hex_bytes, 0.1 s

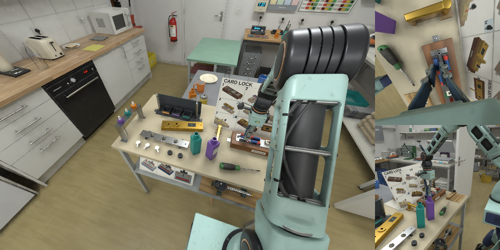R 318 592 472, 0 100 -1, 31 1 95, 12. Base. Camera 681, 0 73 68, 100 0 0

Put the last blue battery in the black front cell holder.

7F87FC84F800800800FFF800800800
